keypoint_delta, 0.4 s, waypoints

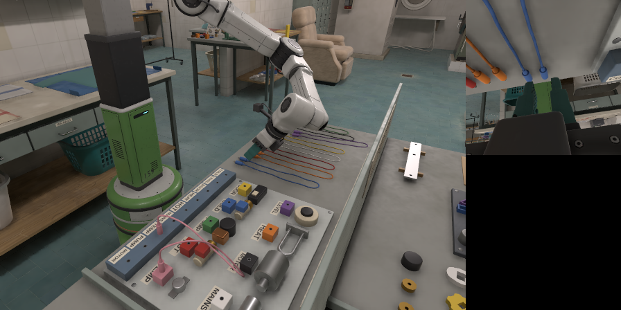R 58 477 828, -51 80 31, -53 0 -85, 22. Base. Camera 535, 0 50 86, 100 1 0

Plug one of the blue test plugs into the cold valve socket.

R486559507466462522466462522 B500500500
